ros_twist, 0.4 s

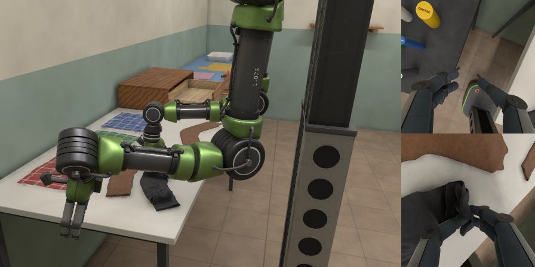R 409 -169 39, -19 -47 -86, -32 -80 50, 0, tips 0 -5 141, 12 8 145, -12 8 144. L 434 374 150, 20 6 -98, 26 -97 0, 34, tips 0 26 145, 12 -25 147, -12 -25 147. Base. Camera 21 938 642, 20 -91 -37, -97 -23 3

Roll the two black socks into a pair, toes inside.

right_twist: {linear: {x: 0.004, y: 0.006, z: -0.007}, angular: {x: 0.46, y: -0.19, z: 0.00}}
right_gripper: {position: 0.007}
right_thumb: {thumb_x: 0.000, thumb_y: -0.061, thumb_z: 0.029}
right_index: {index_x: 0.000, index_y: 0.053, index_z: 0.021}
right_middle: {middle_x: 0.000, middle_y: 0.051, middle_z: 0.021}
left_twist: {linear: {x: -0.001, y: -0.001, z: 0.001}, angular: {x: 0.00, y: 0.00, z: 0.00}}
left_gripper: {position: 0.034}
left_thumb: {thumb_x: 0.000, thumb_y: 0.000, thumb_z: 0.000}
left_index: {index_x: 0.000, index_y: 0.000, index_z: 0.000}
left_middle: {middle_x: 0.000, middle_y: 0.000, middle_z: 0.000}
cmd_vel: {linear: {x: 0.000, y: 0.000}, angular: {z: 0.000}}
